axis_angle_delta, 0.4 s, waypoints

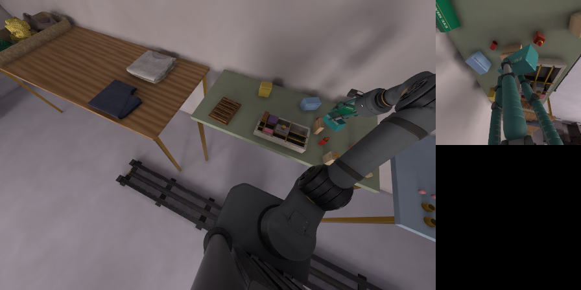R 688 -146 160, 30 24 -92, -72 -58 -38, 44. Base. Camera -3 197 753, 42 20 -89, 43 -90 0

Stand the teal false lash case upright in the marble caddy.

position: -7.3 7.9 -0.4; rotation: 0.19 -0.04 0.98 32.5; gripper: 3.8
